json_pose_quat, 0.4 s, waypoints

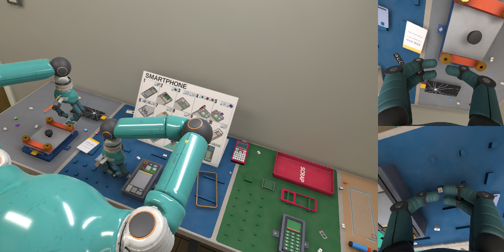R 383 50 10, 0 1 -100, 19 98 1, 5, tips 0 -11 129, 12 11 130, -12 10 130. L 496 319 110, -4 1 -100, -17 98 2, 14, tips 0 17 129, 12 -15 131, -12 -15 130. Base. Camera -211 -378 881, 74 20 -65, 33 -94 9
{"right": {"position": [0.383, 0.050, 0.010], "rotation": [0.001, -0.094, -0.996, -0.006], "gripper": 0.005, "thumb": [0.000, -0.011, 0.129], "index": [0.012, 0.011, 0.130], "middle": [-0.012, 0.010, 0.130]}, "left": {"position": [0.496, 0.319, 0.110], "rotation": [0.017, 0.088, -0.996, -0.007], "gripper": 0.014, "thumb": [0.000, 0.017, 0.129], "index": [0.012, -0.015, 0.131], "middle": [-0.012, -0.015, 0.130]}, "base": [0.000, 0.000, 0.000]}

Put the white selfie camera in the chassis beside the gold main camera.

{"right": {"position": [0.383, 0.051, 0.011], "gripper": 0.000, "thumb": [0.000, -0.009, 0.128], "index": [0.012, 0.007, 0.130], "middle": [-0.012, 0.008, 0.130]}, "left": {"thumb": [0.000, 0.016, 0.129]}}
